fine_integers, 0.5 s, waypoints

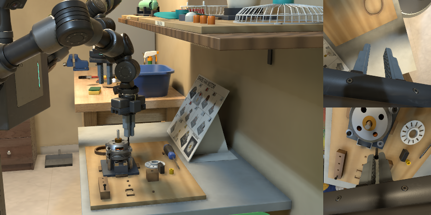R 512 -91 155, -1 0 -100, 61 79 -1, 8. L 360 184 281, 0 0 -100, -95 31 0, 27. Base. Camera 822 -1457 558, -14 96 -22, 99 14 -1
51192,-9086,15468,-10051,-29722,63,776,36043,18436,28068,18434,-25418,50,2667,0,0,0

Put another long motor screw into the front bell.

51392,-8061,15510,-9874,-29812,-47,0,36024,18341,28095,18470,-25387,74,2667,-25,0,5
